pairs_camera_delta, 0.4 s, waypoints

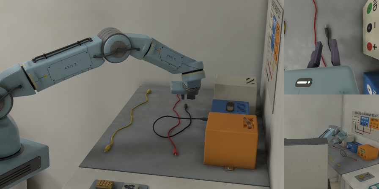R 191 9 1836, 6 47 88, 100 4 -9, 24. Base. Camera 1417, 1 -95 -30

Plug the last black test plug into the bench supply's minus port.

position x=-6 y=+30 z=+51 rotation rx=+0.1 ry=-1.9 rz=-0.6 | base forward=+0 left=+0 turn_left=+0.0
